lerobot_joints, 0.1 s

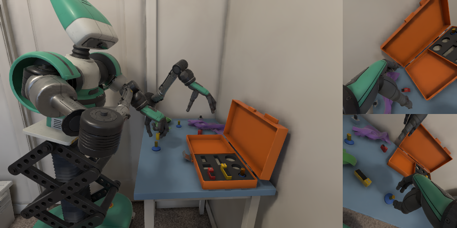R joints 84 36 -84 137 39 -99 89, 395 -20 834, 0 -1 -100, 100 8 0, 30, tips 15 24 124, 24 69 125, 6 69 125, -10 40 66, -21 39 59. L joints 60 14 -29 105 18 -106 33, 589 98 917, 0 0 -100, -100 0 0, 96, tips 15 12 123, 21 -106 124, 4 -106 125, -13 -107 122, -28 -104 102. Torso joints 163. Base. Camera 509 -767 1175, -6 95 -31, 100 8 3
{"right_j1.pos": 84.4, "right_j2.pos": 36.0, "right_j3.pos": -83.6, "right_j4.pos": 137.1, "right_j5.pos": 38.8, "right_j6.pos": -99.3, "right_j7.pos": 88.6, "right_grip.pos": 31, "right_thumb_x.pos": 15.0, "right_thumb_y.pos": 24.3, "right_thumb_z.pos": 124.4, "right_index_x.pos": 23.8, "right_index_y.pos": 69.3, "right_index_z.pos": 125.3, "right_middle_x.pos": 6.1, "right_middle_y.pos": 69.1, "right_middle_z.pos": 125.4, "right_ring_x.pos": -9.7, "right_ring_y.pos": 40.0, "right_ring_z.pos": 66.0, "right_little_x.pos": -21.0, "right_little_y.pos": 38.8, "right_little_z.pos": 59.3, "left_j1.pos": 60.0, "left_j2.pos": 14.2, "left_j3.pos": -28.6, "left_j4.pos": 105.3, "left_j5.pos": 17.9, "left_j6.pos": -106.5, "left_j7.pos": 32.5, "left_grip.pos": 100, "left_thumb_x.pos": 15.0, "left_thumb_y.pos": 12.0, "left_thumb_z.pos": 123.1, "left_index_x.pos": 21.1, "left_index_y.pos": -105.6, "left_index_z.pos": 124.2, "left_middle_x.pos": 4.0, "left_middle_y.pos": -106.2, "left_middle_z.pos": 125.3, "left_ring_x.pos": -12.6, "left_ring_y.pos": -106.9, "left_ring_z.pos": 121.5, "left_little_x.pos": -28.2, "left_little_y.pos": -104.4, "left_little_z.pos": 102.2, "t1.pos": 162.5, "forward.pos": 0.0, "left.pos": 0.0, "turn_left.pos": 0.0}

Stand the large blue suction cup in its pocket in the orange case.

{"right_j1.pos": 83.9, "right_j2.pos": 36.1, "right_j3.pos": -84.2, "right_j4.pos": 136.9, "right_j5.pos": 37.9, "right_j6.pos": -98.8, "right_j7.pos": 88.6, "right_grip.pos": 27, "right_thumb_x.pos": 14.9, "right_thumb_y.pos": 27.8, "right_thumb_z.pos": 123.9, "right_index_x.pos": 23.8, "right_index_y.pos": 67.3, "right_index_z.pos": 125.3, "right_middle_x.pos": 6.1, "right_middle_y.pos": 67.1, "right_middle_z.pos": 124.9, "right_ring_x.pos": -9.7, "right_ring_y.pos": 40.2, "right_ring_z.pos": 65.5, "right_little_x.pos": -20.8, "right_little_y.pos": 38.8, "right_little_z.pos": 58.4, "left_j1.pos": 60.0, "left_j2.pos": 14.2, "left_j3.pos": -28.7, "left_j4.pos": 105.3, "left_j5.pos": 17.9, "left_j6.pos": -106.5, "left_j7.pos": 32.5, "left_grip.pos": 100, "left_thumb_x.pos": 15.0, "left_thumb_y.pos": 12.0, "left_thumb_z.pos": 123.1, "left_index_x.pos": 21.1, "left_index_y.pos": -105.6, "left_index_z.pos": 124.2, "left_middle_x.pos": 4.0, "left_middle_y.pos": -106.2, "left_middle_z.pos": 125.3, "left_ring_x.pos": -12.6, "left_ring_y.pos": -106.9, "left_ring_z.pos": 121.5, "left_little_x.pos": -28.2, "left_little_y.pos": -104.4, "left_little_z.pos": 102.2, "t1.pos": 162.5, "forward.pos": 0.0, "left.pos": 0.0, "turn_left.pos": 0.0}
